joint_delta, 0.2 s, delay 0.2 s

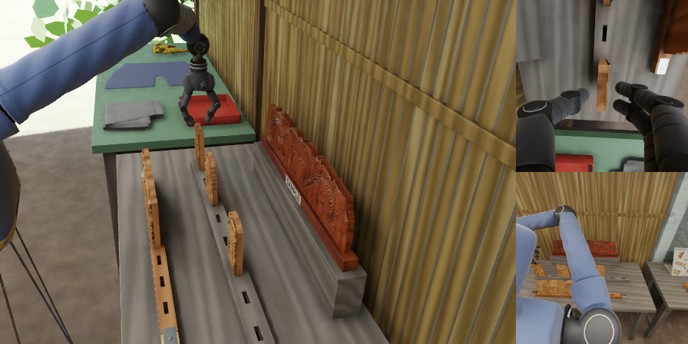R joints 116 -13 -114 71 -70 33 0, 763 311 233, 0 0 -100, -100 8 0, 38, tips 0 -31 176, 15 30 178, -15 29 178. Torso joints 655. Base. Camera 384 -1250 898, 32 82 -48, 94 -35 4

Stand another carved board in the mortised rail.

R498499493502510501508497t500504499i500496499m500498499 B500500500
